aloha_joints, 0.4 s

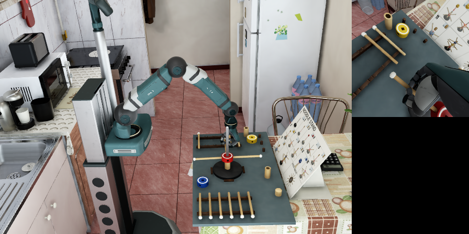R joints -11 45 96 39 9, 535 113 91, -60 -2 -80, 80 2 -60, 0, tips 18 37 105, 19 54 108, 7 45 63. Torso joints 637. Base. Camera 529 -1475 1192, -13 86 -50, 99 11 -8
[-0.189, 0.779, 1.677, 0.685, 0.162, 0.00, 0.018, 0.037, 0.105, 0.019, 0.054, 0.108, 0.007, 0.045, 0.063, 0.637, 0.000, 0.000, 0.000]

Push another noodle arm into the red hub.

[-0.166, 0.773, 1.684, 0.685, 0.142, 0.00, 0.021, 0.057, 0.093, 0.024, 0.033, 0.090, 0.007, 0.044, 0.063, 0.637, 0.000, 0.000, 0.000]
